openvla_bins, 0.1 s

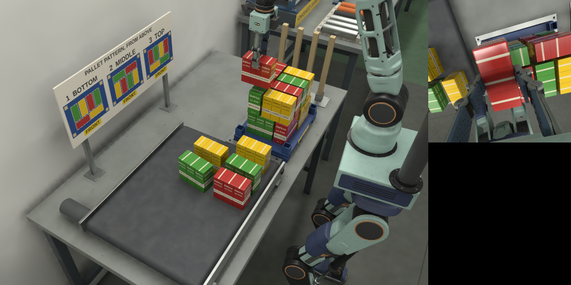R 163 -302 1418, 0 73 69, 51 -59 63, 51. Base. Camera 1065, 0 -73 -69

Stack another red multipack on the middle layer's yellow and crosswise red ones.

128 128 128 128 128 128 70 123 114 128
